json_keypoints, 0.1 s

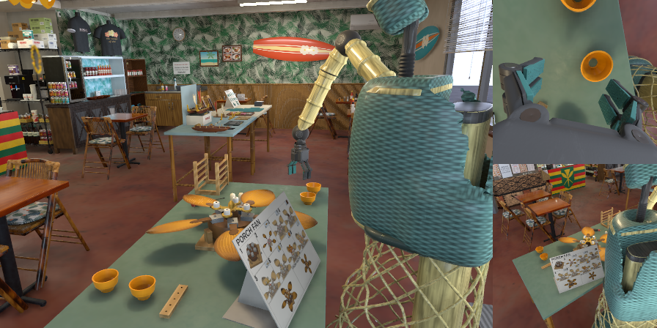R 647 -376 907, 0 1 -100, -96 27 0, 102. Base. Camera -289 1186 1491, 62 -74 -27, -77 -64 -2
{"arm": {"points": [646.8, -376.7, 1026.9, 705.7, -392.4, 906.9, 588.2, -359.1, 906.9]}, "base": [0.0, 0.0, 0.000]}

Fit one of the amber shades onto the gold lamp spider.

{"arm": {"points": [646.3, -438.2, 1014.9, 705.2, -454.6, 895.0, 587.7, -421.3, 894.9]}}
